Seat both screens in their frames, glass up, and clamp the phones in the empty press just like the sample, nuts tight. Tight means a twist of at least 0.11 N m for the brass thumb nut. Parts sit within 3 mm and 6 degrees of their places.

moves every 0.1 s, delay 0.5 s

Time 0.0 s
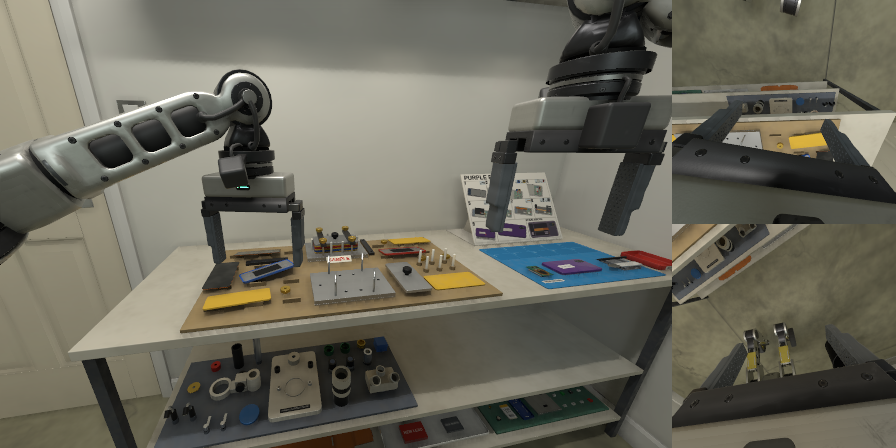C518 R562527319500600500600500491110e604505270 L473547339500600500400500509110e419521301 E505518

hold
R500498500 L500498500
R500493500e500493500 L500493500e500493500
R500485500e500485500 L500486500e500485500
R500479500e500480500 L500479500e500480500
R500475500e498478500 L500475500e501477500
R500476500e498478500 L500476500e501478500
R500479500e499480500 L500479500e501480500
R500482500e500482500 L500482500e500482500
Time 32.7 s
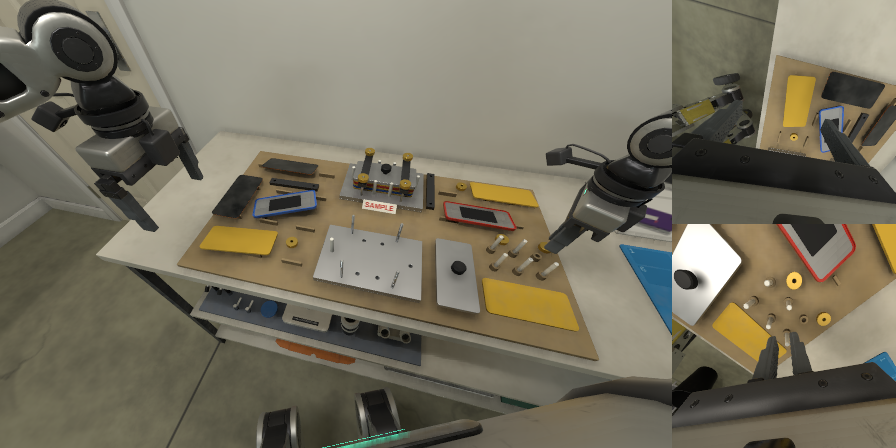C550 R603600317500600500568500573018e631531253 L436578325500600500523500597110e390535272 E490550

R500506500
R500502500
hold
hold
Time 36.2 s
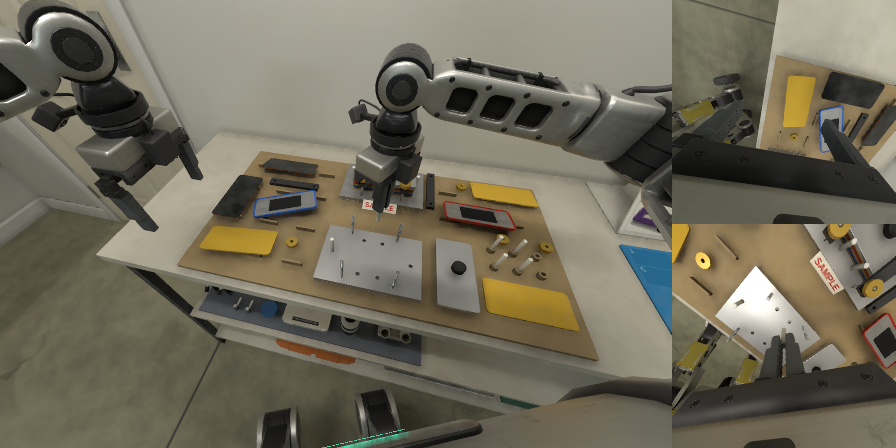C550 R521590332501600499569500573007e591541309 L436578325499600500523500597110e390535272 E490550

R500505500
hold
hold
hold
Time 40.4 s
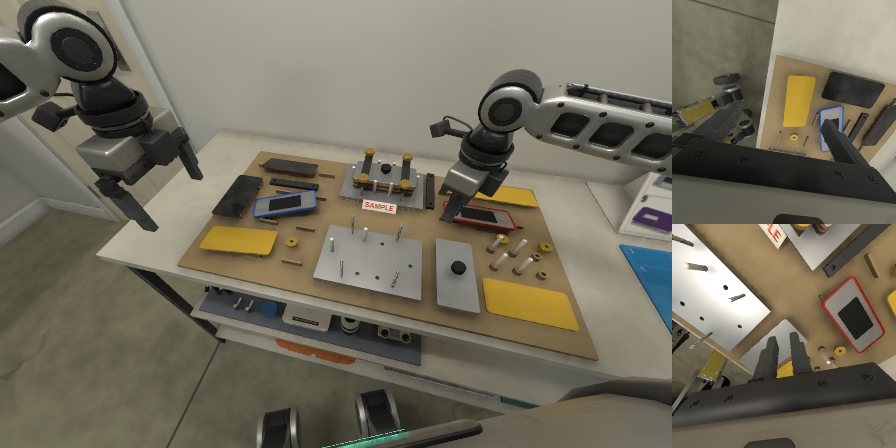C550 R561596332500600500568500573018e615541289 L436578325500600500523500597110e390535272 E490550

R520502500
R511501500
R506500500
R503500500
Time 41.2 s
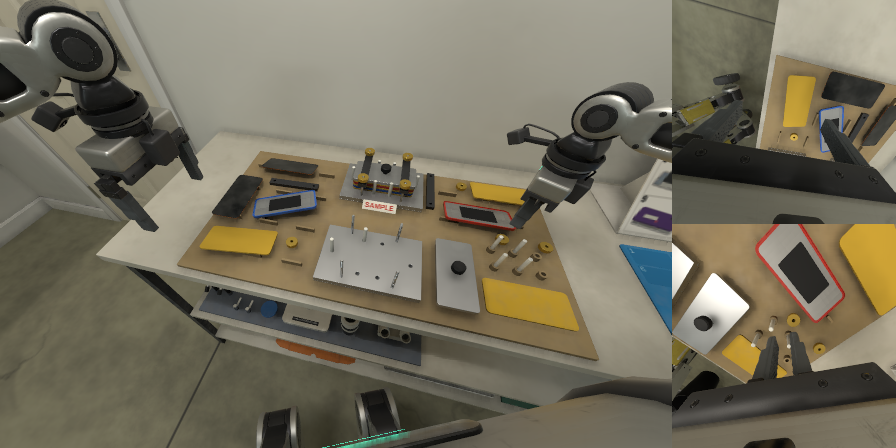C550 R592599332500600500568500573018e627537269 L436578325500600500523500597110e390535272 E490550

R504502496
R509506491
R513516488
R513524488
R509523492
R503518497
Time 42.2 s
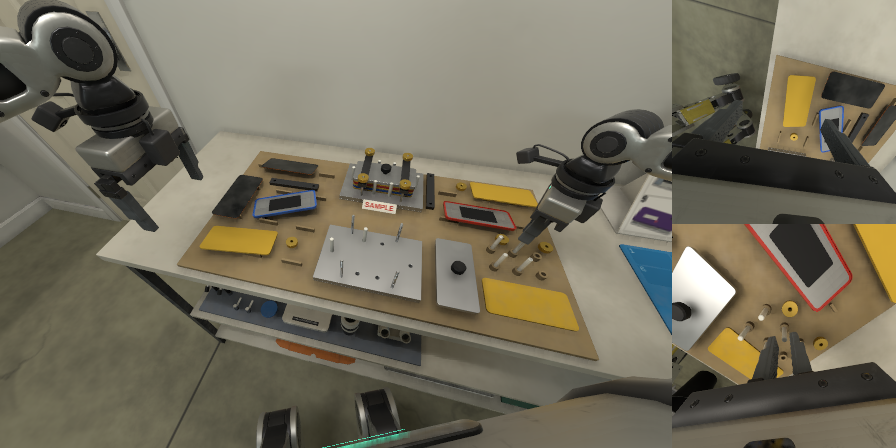C550 R598607327500600500568500573018e628535264 L436578325500600500523500597110e390535272 E490550

R500500500500500500482
hold
hold
hold
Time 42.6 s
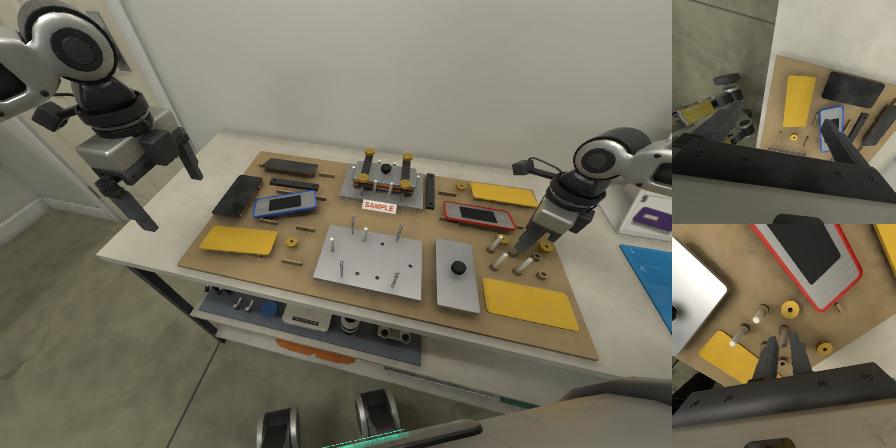C550 R599611326500600500568500573018e628536264 L436578325500600500523500597110e390535272 E490550

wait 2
R500493500
R500483500
R500469500
R497459500
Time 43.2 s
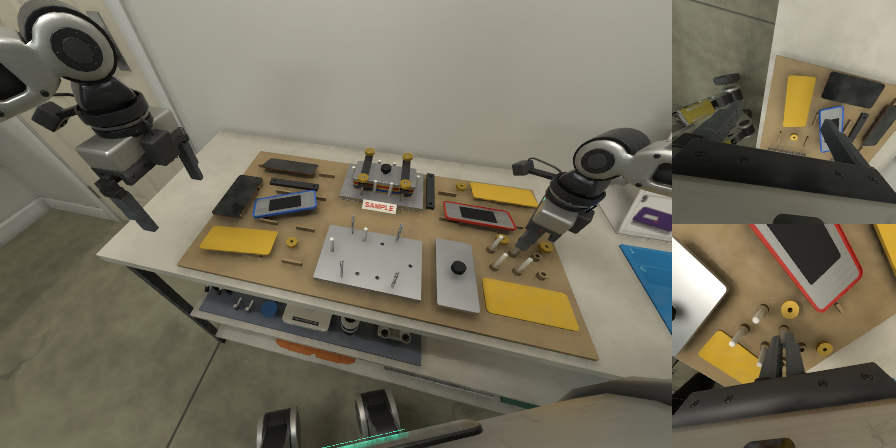C550 R599611326500600500568500573007e628536264 L436578325500600500523500597110e390535272 E490550

R487458501
R474464502
R457479503
R444493504e488505535
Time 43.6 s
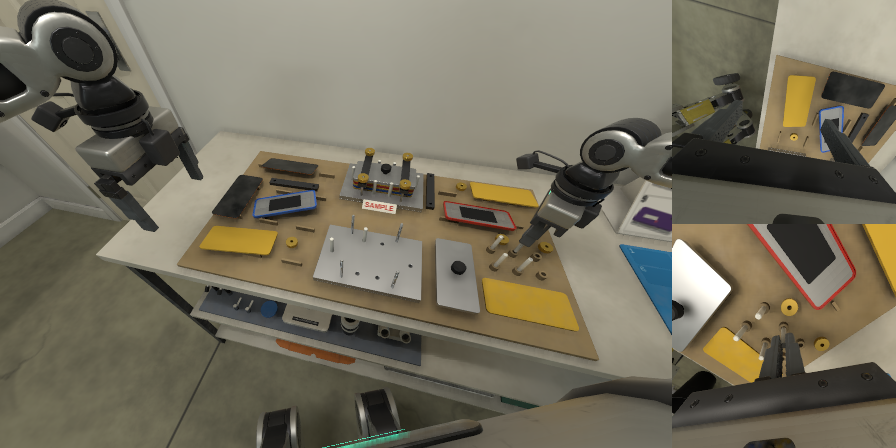C550 R599606326500600500568500573007e628536263 L436578325500600500523500597110e390535272 E490550

R439499504e483505540
R438499504500500500500e478505543
R438500503e474506543
R438499504
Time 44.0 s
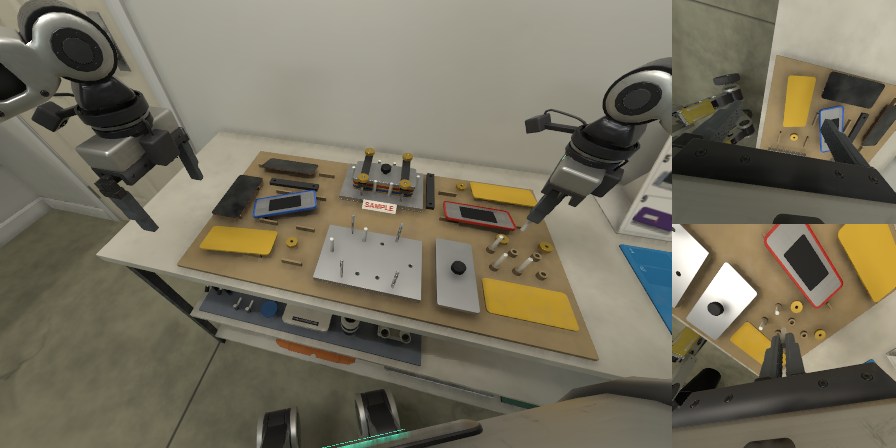C550 R590589327500600500569500573007e628534264 L436578325499600500523500597110e390535272 E490550

R439499504
R441500504
R448504503
R459511502
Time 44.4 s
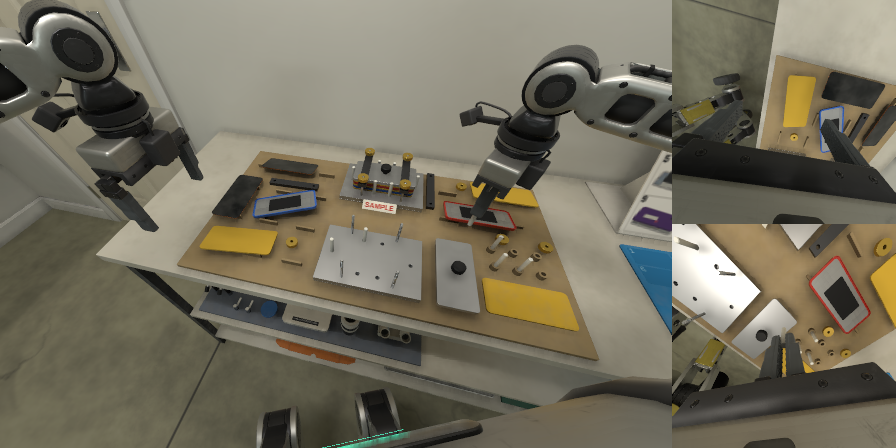C550 R563588329501600500568500573007e621537281 L436578325499600500523500597110e390535272 E490550

R476520501
R490526501e494507503
R498524500e500507499
R500518500
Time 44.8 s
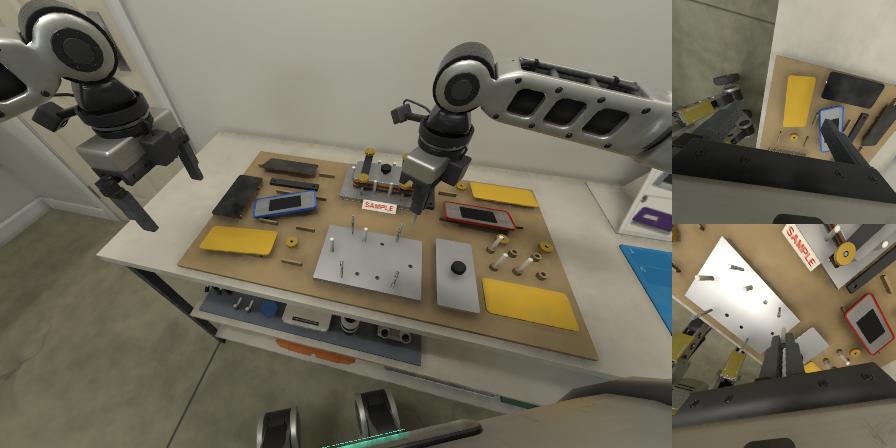C550 R540588330501600500569500573007e605540300 L436578325499600500523500597110e390535272 E490550

R501512500
R501506500
R500502500
hold
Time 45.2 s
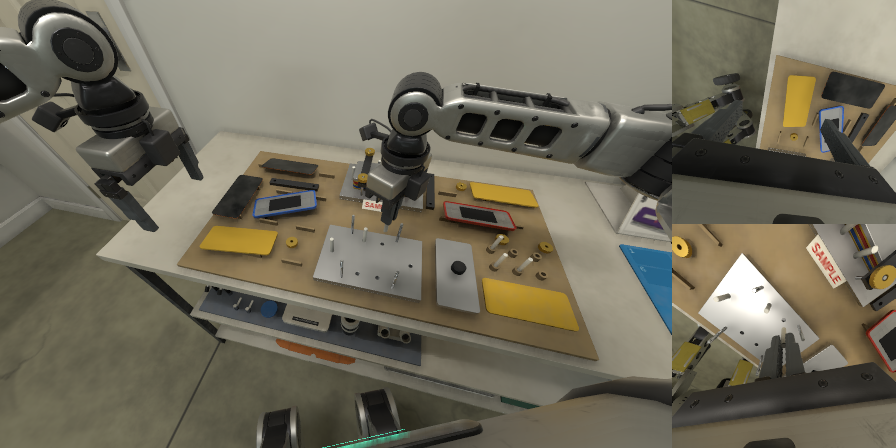C550 R528598331501600500569500573007e595543306 L436578325499600500523500597110e390535272 E490550

R500500500
hold
hold
hold
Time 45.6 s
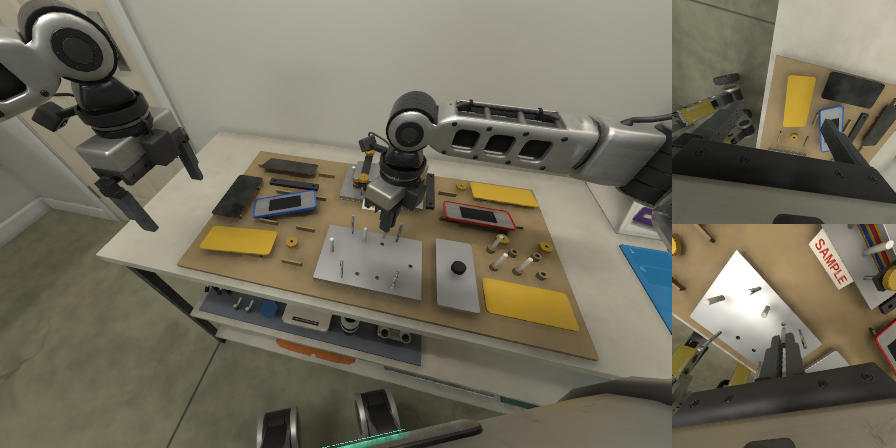C550 R528602331500600500568500573007e595546305 L436578325500600500523500597110e390535272 E490550

hold
R500506500
R500512501
R500512500
R500510500
R500509500
R500509500
R500507500
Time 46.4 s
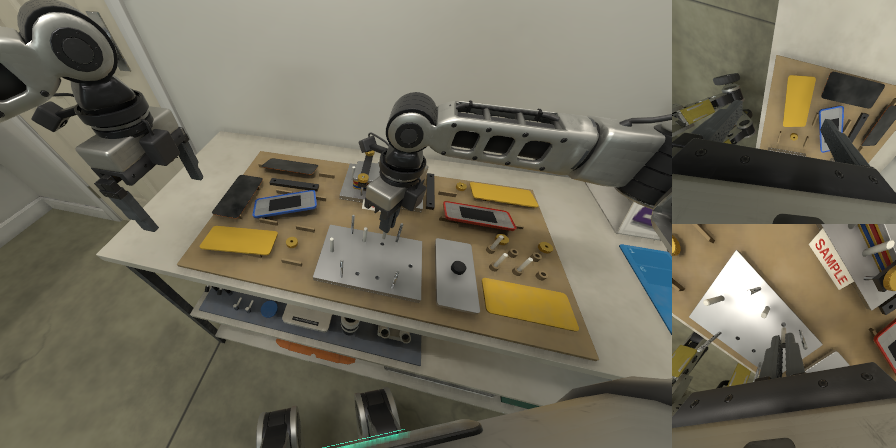C550 R528603331500600500568500573007e595546305 L436578325500600500523500597110e390535272 E490550

R500506501
hold
hold
hold
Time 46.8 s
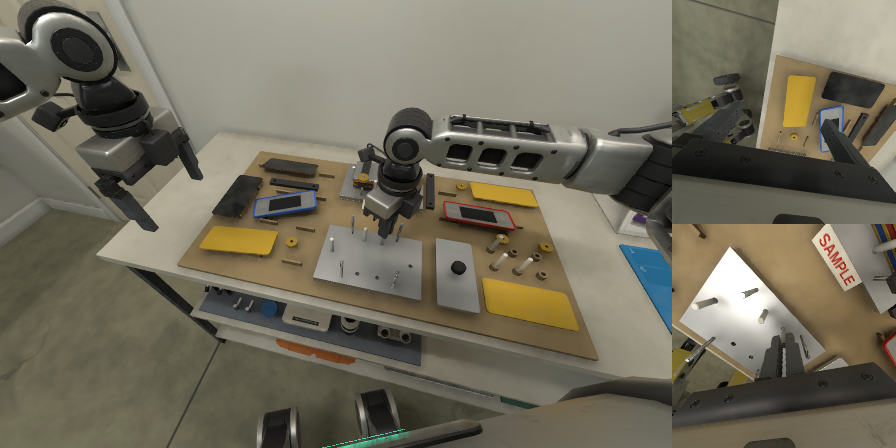C550 R528608331500600500568500573007e595548305 L436578325500600500523500597110e390535272 E490550

R500501501500500500514
R500501501500500500508
hold
hold
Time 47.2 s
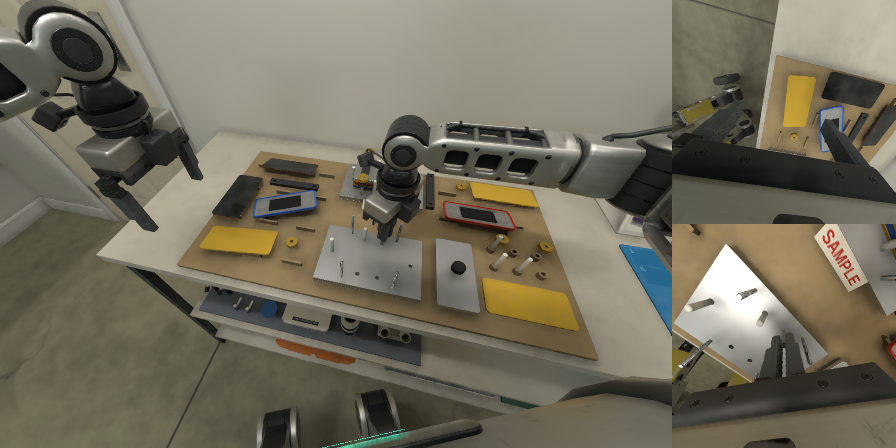C550 R528610331500600499568500573007e595550305 L436578325500600500523500597110e390535272 E490550

hold
hold
R500493500
R500484500
R500472500
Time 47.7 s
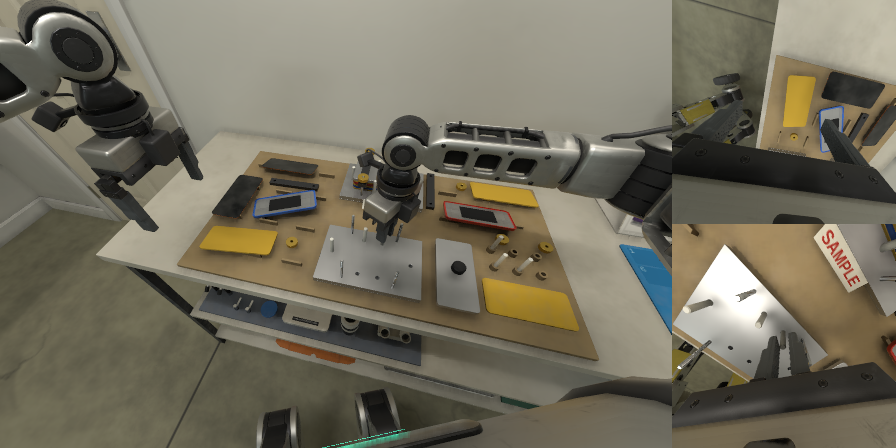C550 R528610331500600499569500573015e595550305 L436578325500600500523500597110e390535272 E490550

R504464499500500500503
R521469496
R539481493
R550494492e540489469
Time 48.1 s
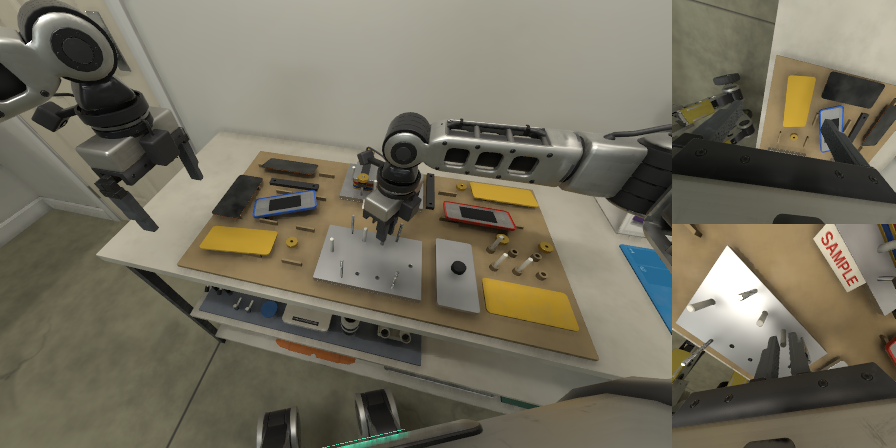C550 R528608331500600499568500573015e595549305 L436578325500600500523500597110e390535272 E490550

R555502491
R557506491
R557506491
R557506491
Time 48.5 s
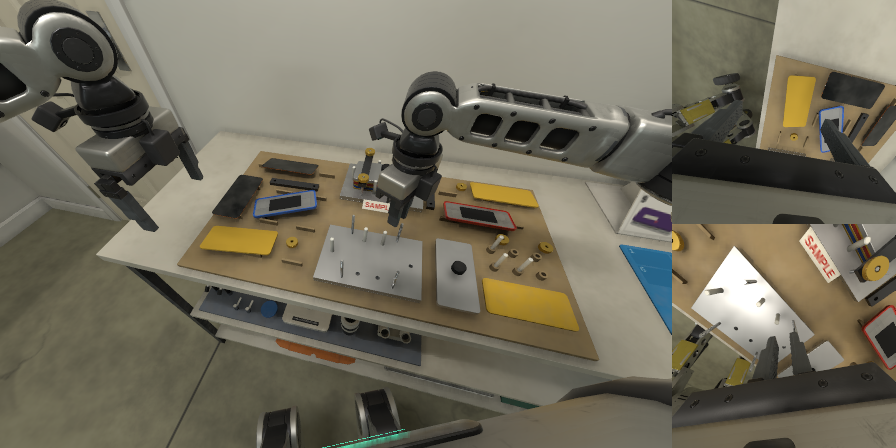C550 R534595330500600500568500573018e599544304 L436578325500600500523500597110e390535272 E490550

R556506491
R551505492
R543504493
R531503495
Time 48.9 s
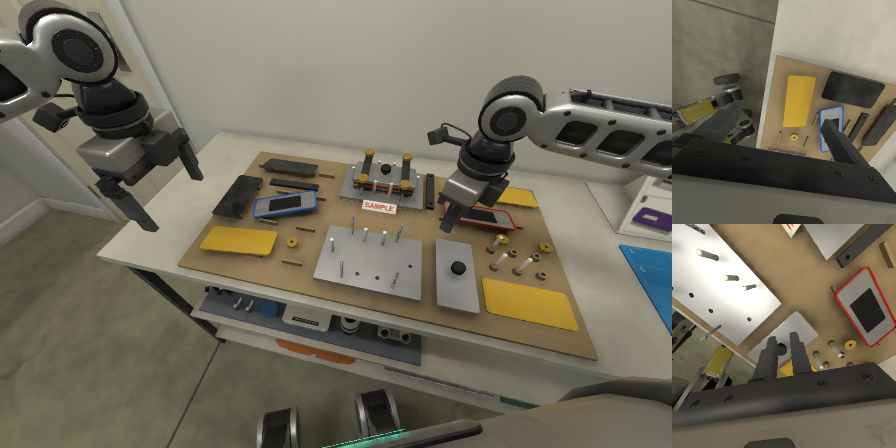C550 R558596326500600500568500573018e616540288 L436578325500600500523500597110e389535272 E490550

R520503497
R511502498
R506501499
hold
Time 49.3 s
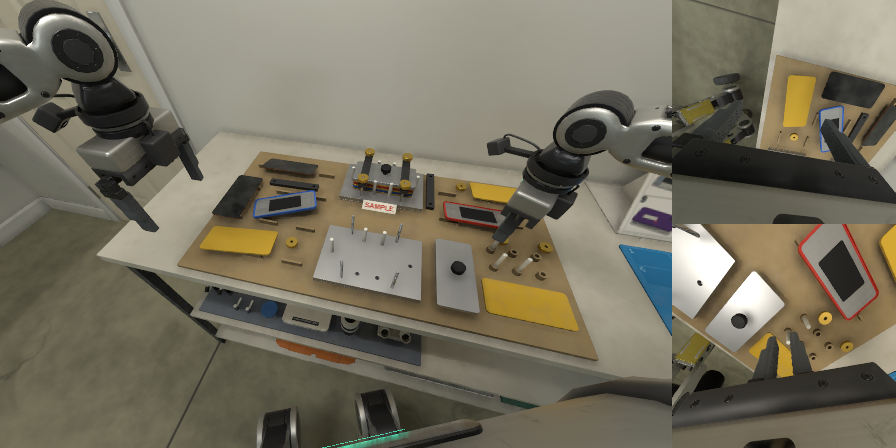C550 R582598322500600500568500573018e627536269 L436578325500600500523500597110e389535272 E490550

hold
hold
hold
hold
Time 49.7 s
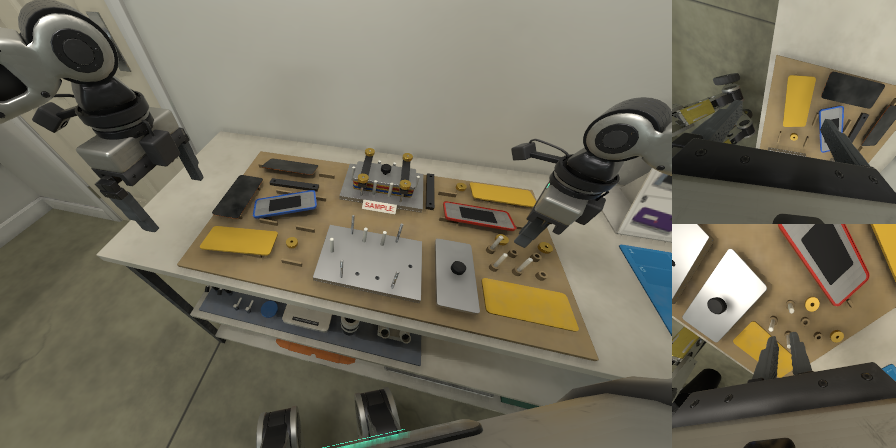C550 R590599321500600500568500573018e629534261 L436578325500600500523500597110e390535272 E490550

R505502496
R510506491
R513515488
R513523488
R508523492
R502519497
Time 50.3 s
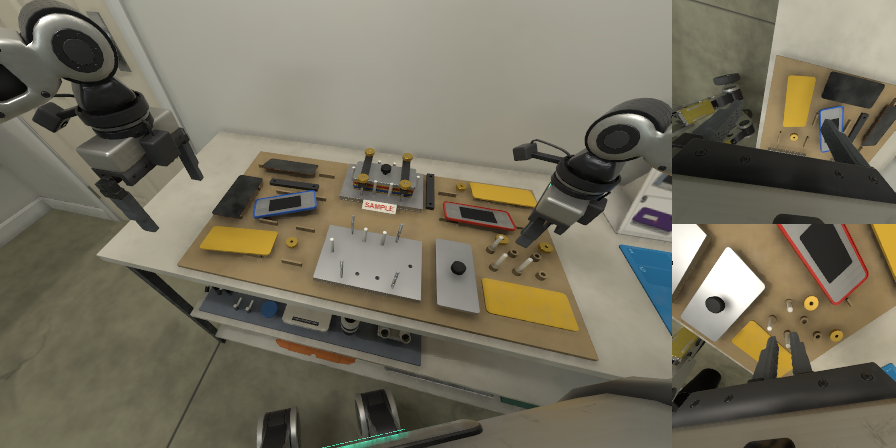C550 R590599321500600500568500573018e629534261 L436578325500600500523500597110e390535272 E490550

R500512500
R500506501
R500503500
hold
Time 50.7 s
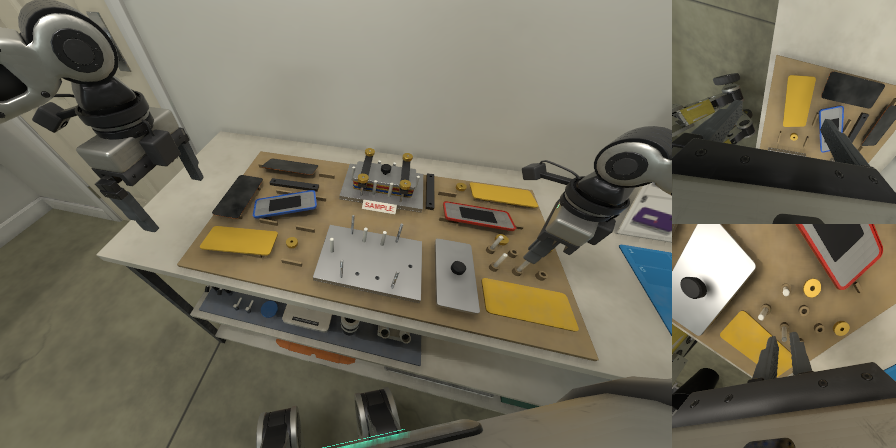C550 R596607316500600499568500573018e630533256 L436578325500600500523500597110e390535272 E490550

hold
R500500500500500500482
hold
hold
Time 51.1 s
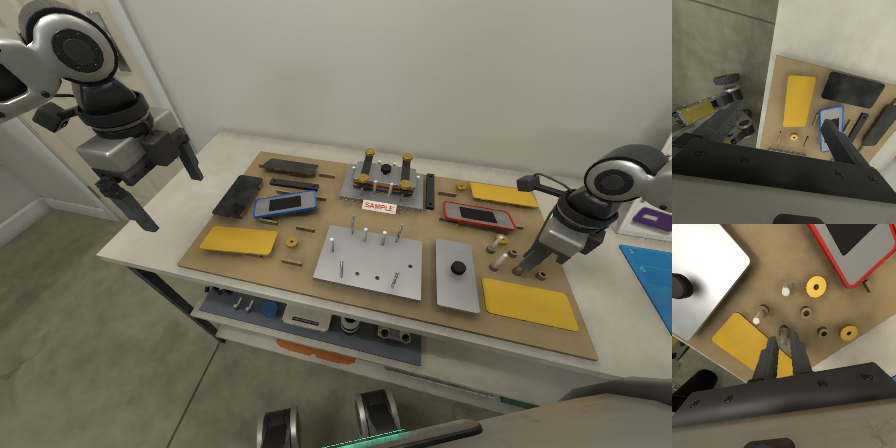C550 R596612316500600500568500573018e630533257 L436578325500600500523500597110e390535272 E490550

hold
hold
hold
R500492500
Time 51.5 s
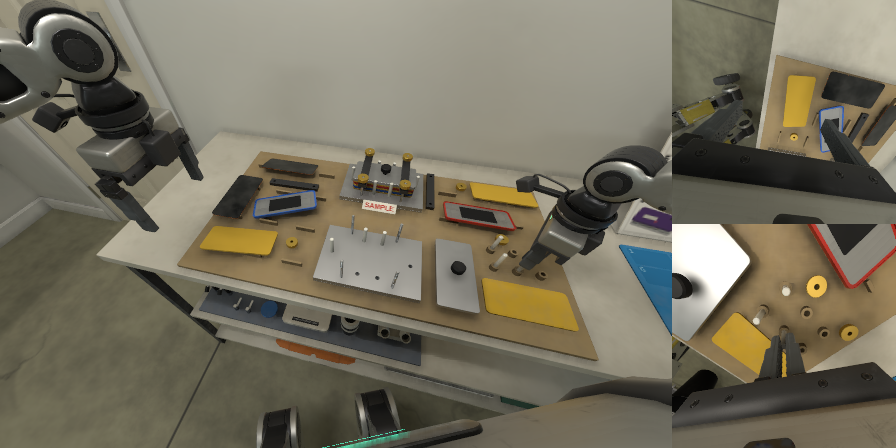C550 R596612316500600500568500573007e630533257 L436578325500600500523500597110e390535272 E490550

R500483500
R500470500
R498460500
R488458500
R475464499
R458478499
R445493498
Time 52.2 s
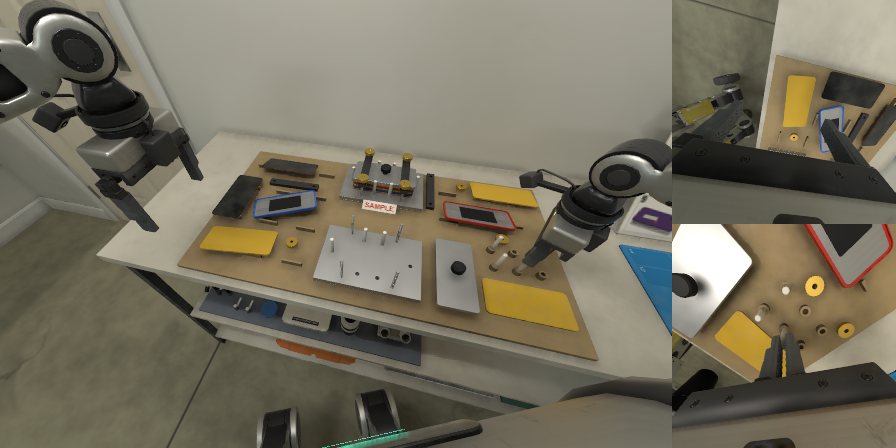C550 R596608316500600500568500573007e630532256 L436578325500600500523500597110e390535272 E490550

R439499498
R438500498e481510550
R439500498e474508552
R439499498e467508553
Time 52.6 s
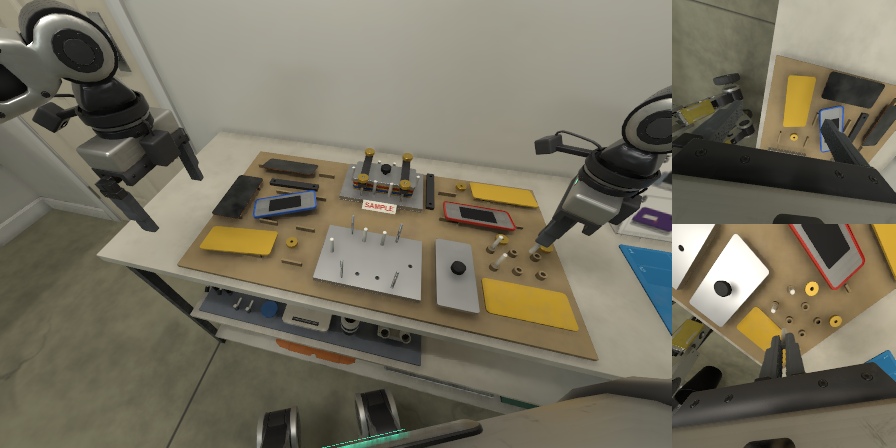C550 R590591315500600500568500573007e630532255 L436578325499600500523500597110e390535272 E490550

R439500498
R439499498
R439499498
R441501498
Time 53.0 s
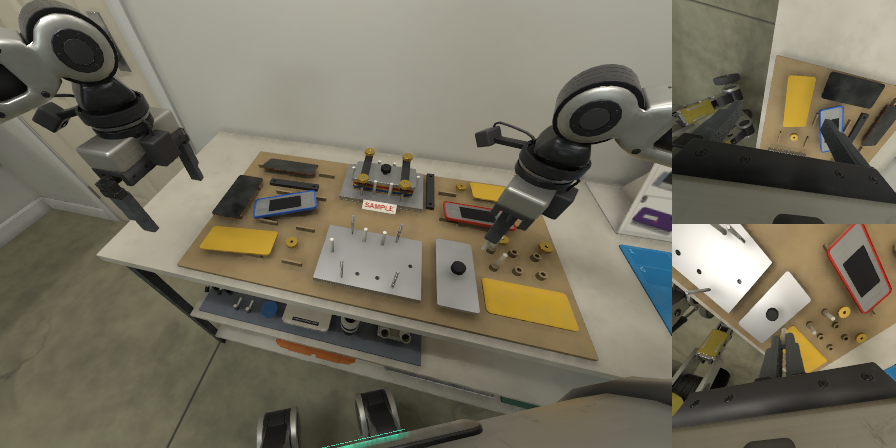C550 R568589315500600500568500573007e624537274 L436578325499600500523500597110e390535272 E490550

R450505498
R461511498e464505518
R477520499
R491526500
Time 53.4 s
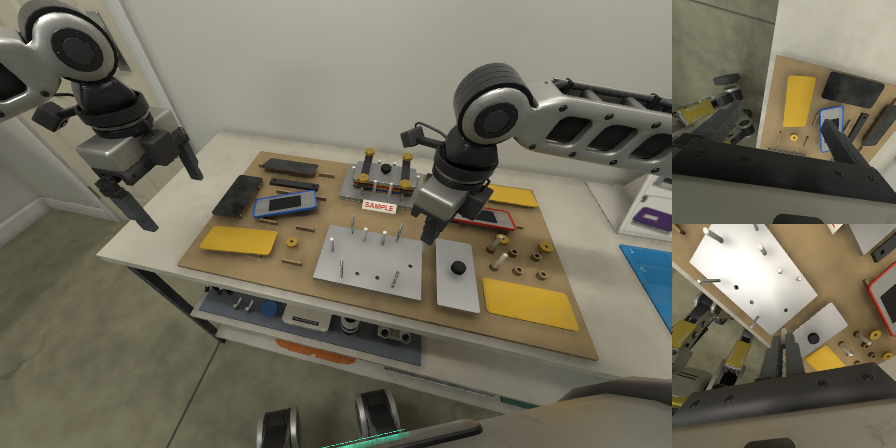C550 R538588314501600499568500573007e607540297 L436578325499600500523500597110e390535272 E490550

R498524500
R500518500
R500511500
R500506500
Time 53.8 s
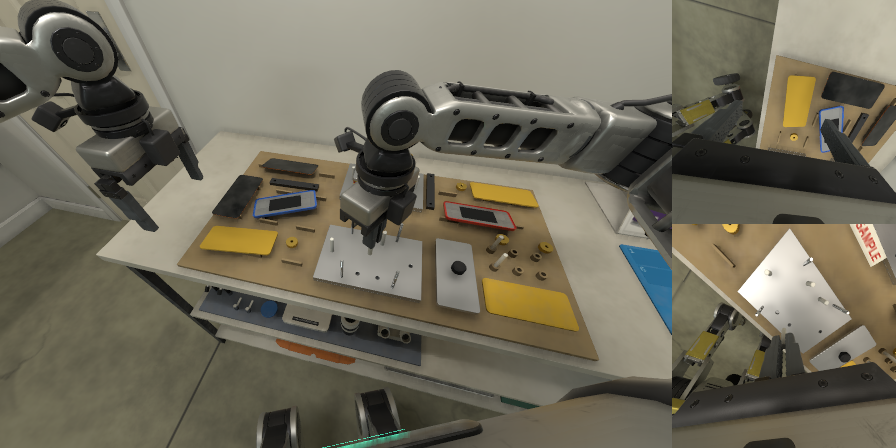C550 R517590313501600499568500573007e587543310 L436578325499600500523500597110e390535272 E490550

hold
hold
hold
hold
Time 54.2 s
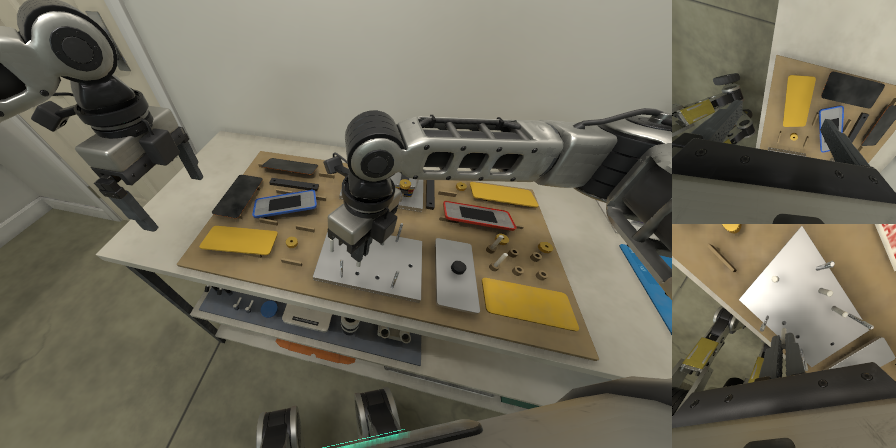C550 R513601313500600500568500573007e585548310 L436578325500600500523500597110e390535272 E490550

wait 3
R500506501
R500512501
R500513500
R500510500
R500509500
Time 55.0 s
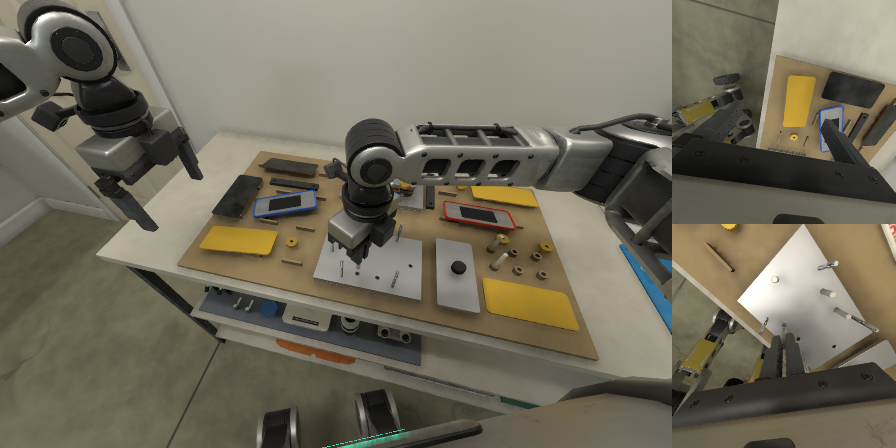C550 R513602313500600500568500573007e585549310 L436578325500600500523500597110e390535272 E490550

R500508500
R500508500
R500510500
L500501501
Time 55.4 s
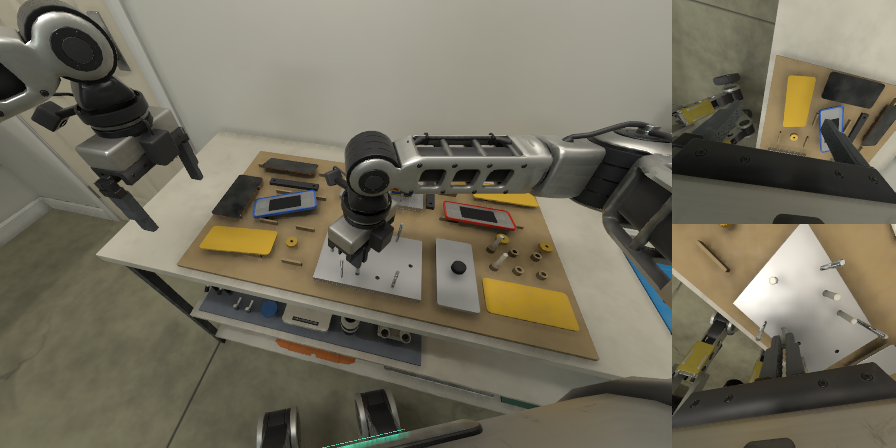C550 R513607313500600500568500573007e585551310 L436578325500600500523500597110e390535272 E490550

hold
hold
hold
hold
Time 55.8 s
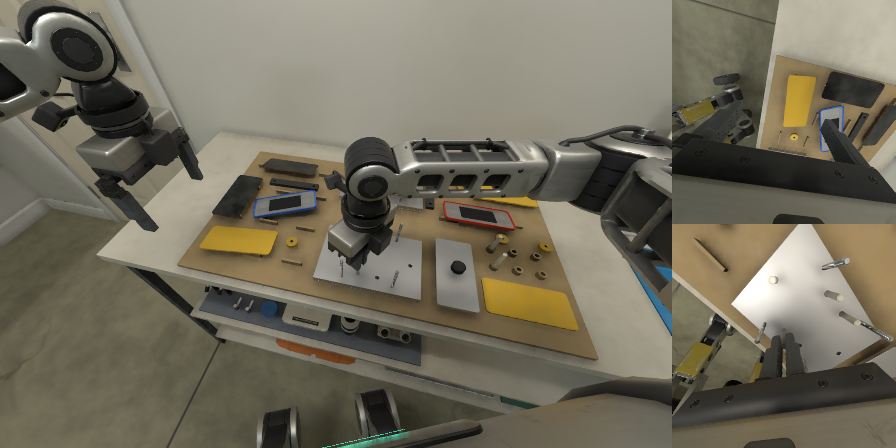C550 R513608313500600500568500573007e585552310 L436578325500600500523500597110e390535272 E490550

hold
R501501500500500500514
R501501500500500500508
R500500500
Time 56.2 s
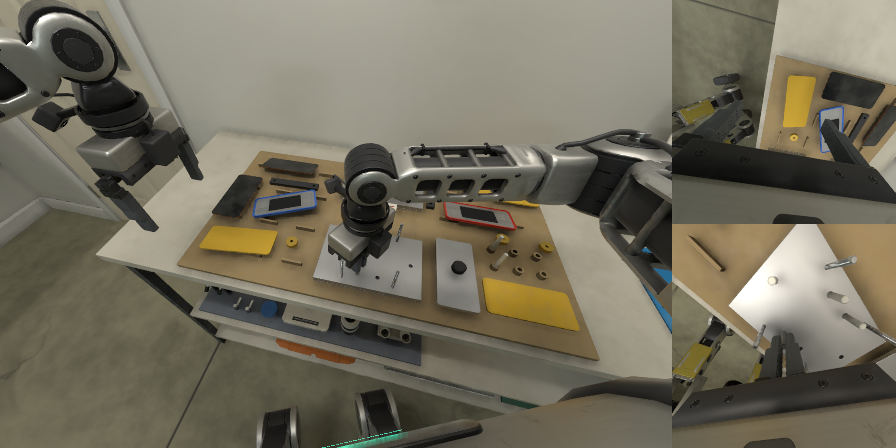C550 R513610313500600500568500573007e585553309 L436578325500600500523500597110e390535271 E490550

hold
hold
hold
R500492500
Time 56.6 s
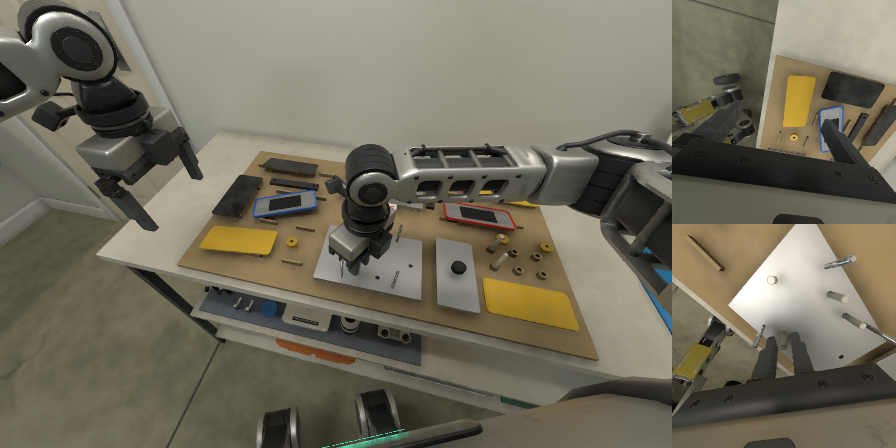C550 R513610313500600500568500573021e585553309 L436578325500600500523500597110e390535272 E490550

R500482500
R501469500
R506460502500500500503
R525470508e523480493
R545486514
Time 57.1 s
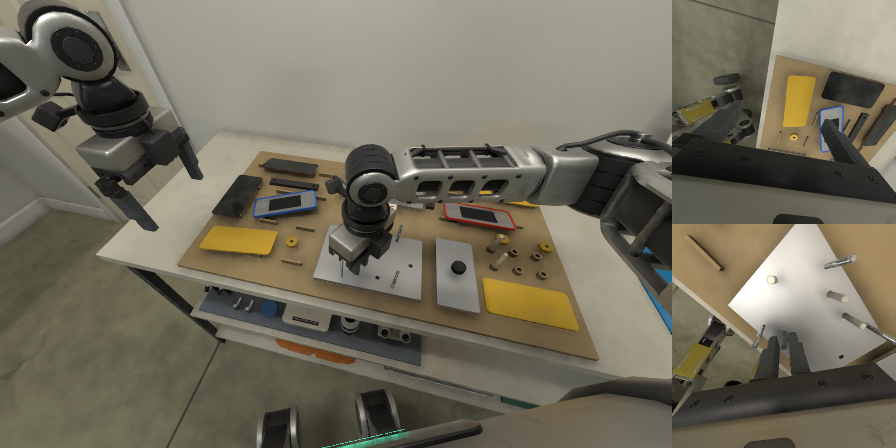C550 R513610313500600500568500573015e585553309 L436578325500600500523500597110e390535272 E490550

R556498517
R559504518
R559506518
R559506519
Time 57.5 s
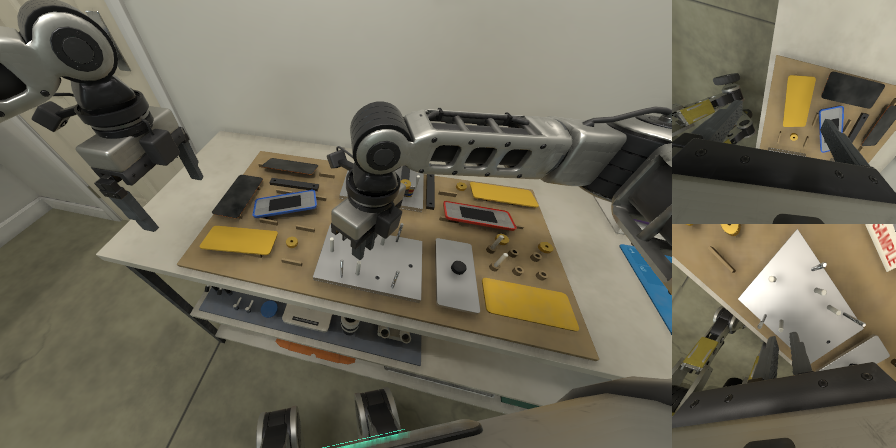C550 R515596314500600500568500573018e586547310 L436578325500600500523500597110e390535272 E490550

R560505519
R559505518
R555505517
R550505515
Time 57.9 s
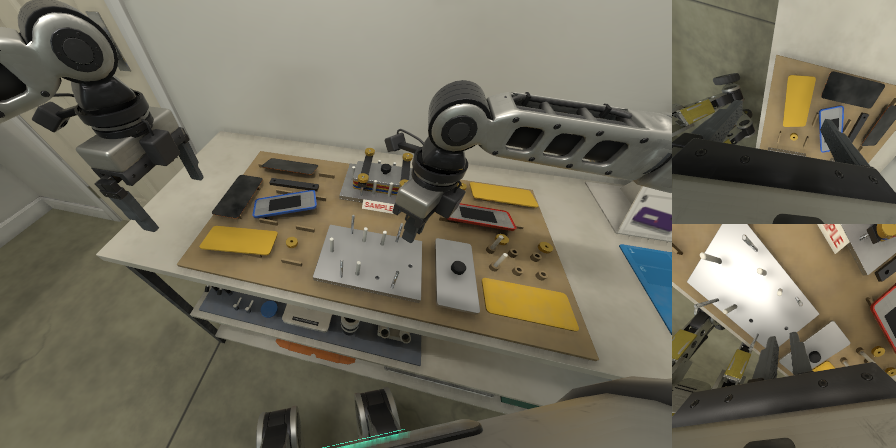C550 R540595321500600500568501573018e606543298 L436578325500600500523500597110e390535272 E490550

R537504512
R524502508
R513501504
R507501502
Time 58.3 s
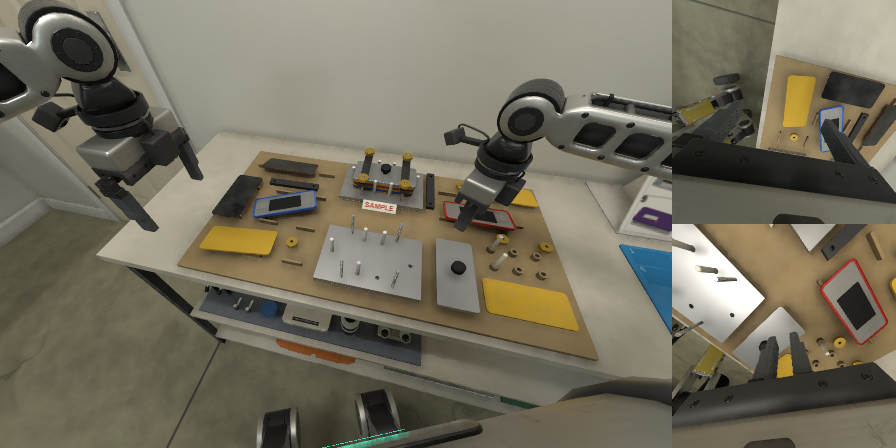C550 R566598329499600499568501573018e619540283 L436578325500600500523500597110e390535272 E490550

hold
hold
hold
hold
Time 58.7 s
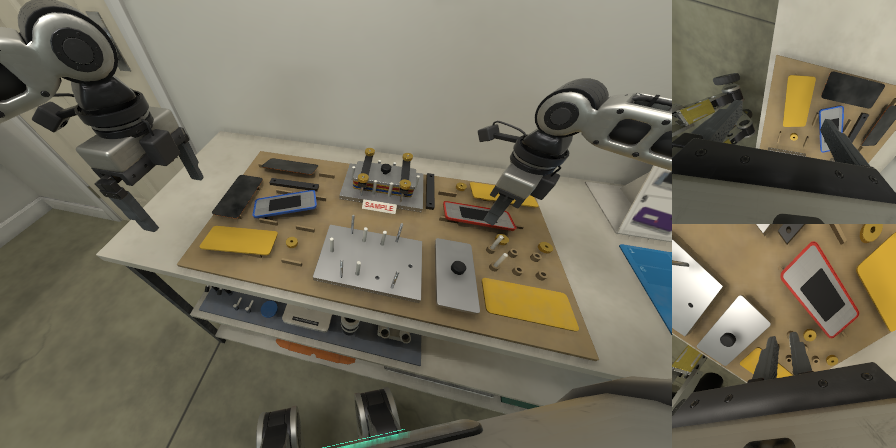C550 R581599334500600500568501573018e623539276 L436578325500600500523500597110e390535272 E490550

hold
R504502496
R509506491
R513516488
R514524488
R509523492
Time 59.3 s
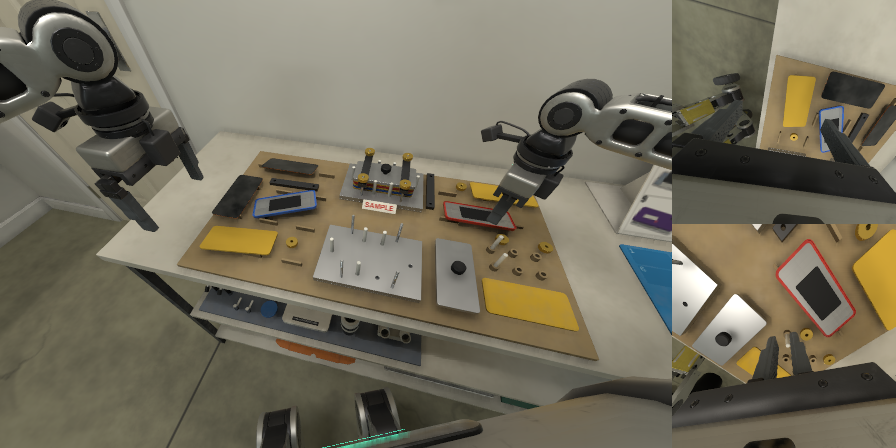C550 R582599334500600500568500573018e623539276 L436578325500600500523500597110e390535272 E490550

R503518497
R500512500
R499507500
hold
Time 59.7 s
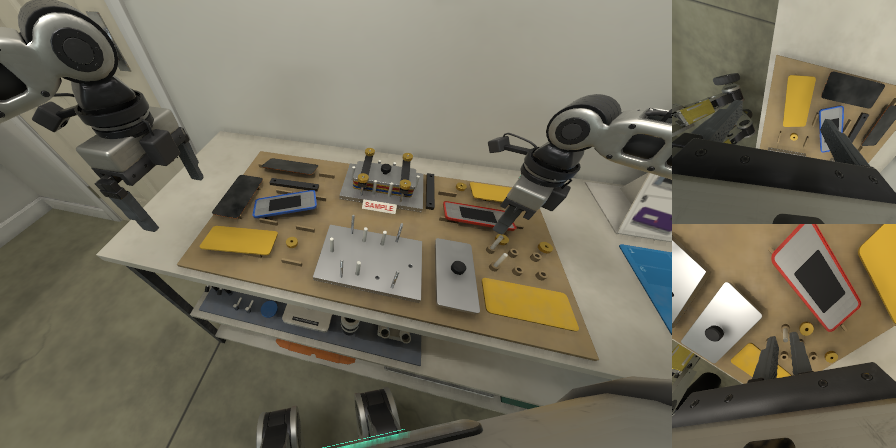C550 R586604330500600500568500573018e625538272 L436578325500600500523500597110e390535272 E490550

hold
R500500500500500499482
hold
hold
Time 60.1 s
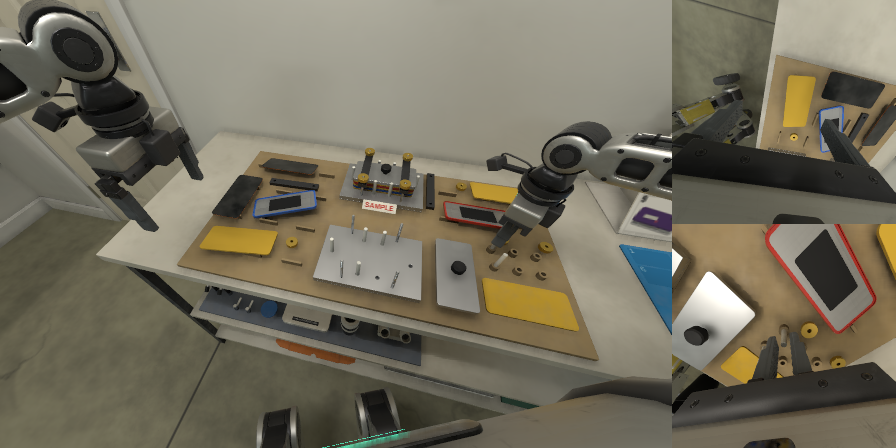C550 R588611329500600500568500573018e626539270 L436578325500600500523500597110e390535272 E490550

hold
hold
hold
R500493500
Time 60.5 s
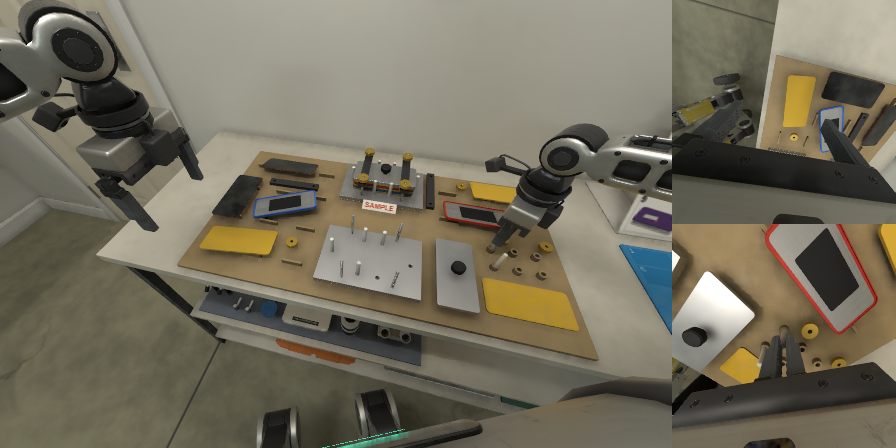C550 R588612329501600500568500573007e626539270 L436578325500600500523500597110e390535272 E490550

R500484500
R500471500
R499460500
R490457497
R478462493
R461478489e495497516
R448493486
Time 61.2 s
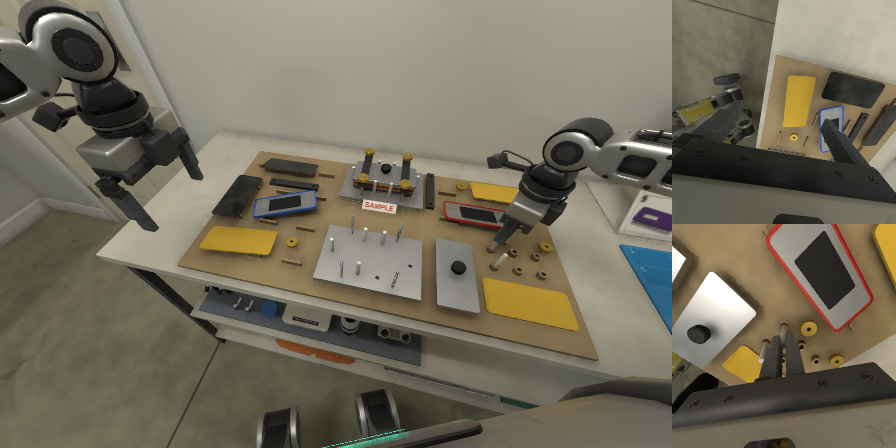C550 R587608329501600500568500573007e626539270 L436578325500600500523500597110e390535272 E490550

R443499484
R442500483
R442500483
R442499484
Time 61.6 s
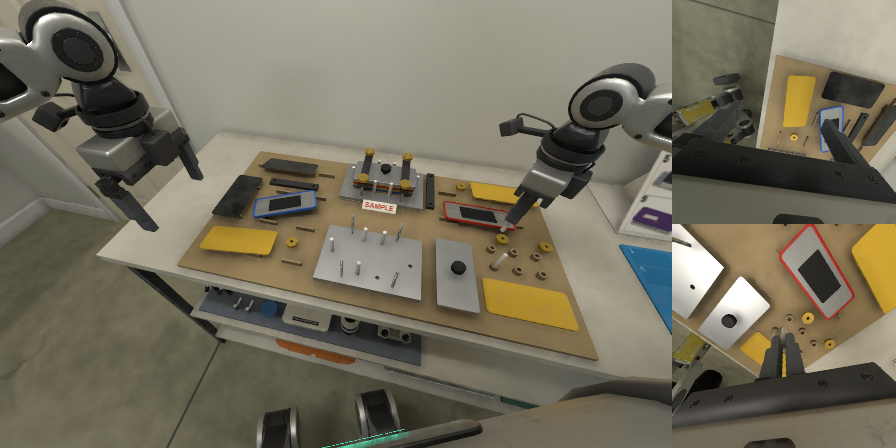C550 R583591327501600500568499573007e626536270 L436578325499600500523500597110e390535272 E490550

R442499484e464505540
R444500484e459503538
R453506486
R465512490
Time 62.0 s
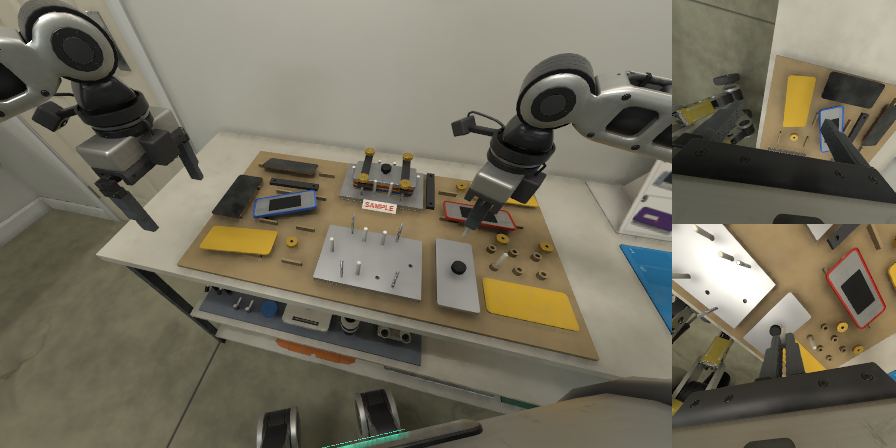C550 R559589321501600500568499573007e619538283 L436578325499600500523500597110e390535272 E490550

R480520495
R492526498
R499524499
R500517500
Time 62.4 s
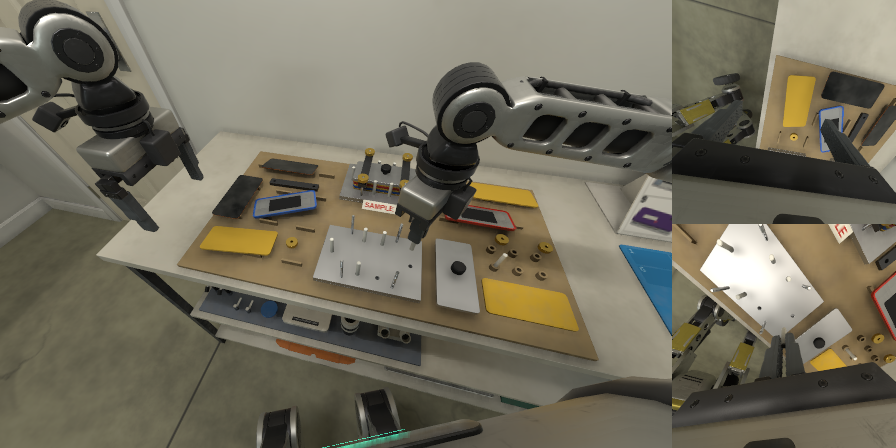C550 R533589313501600500568499573007e603541301 L436578325499600500523500597110e390535272 E490550

R500510500
R500505500
R500503500
hold
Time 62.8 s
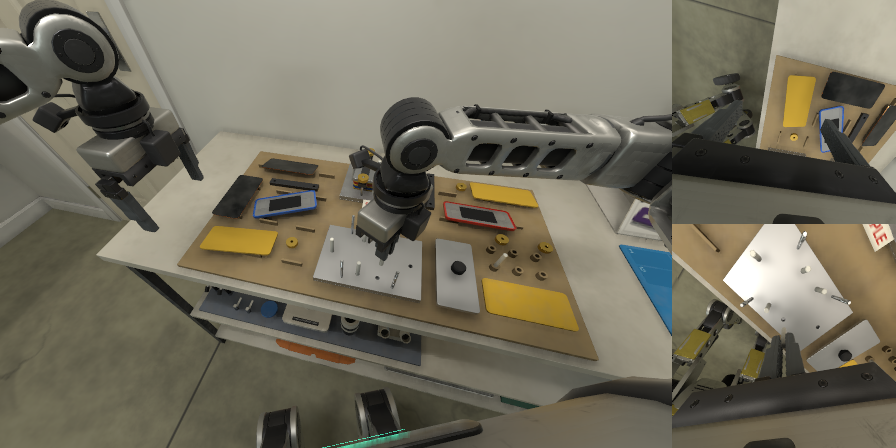C550 R523597310501600500568500573007e594546306 L436578325499600500523500597110e390535272 E490550

hold
hold
hold
hold
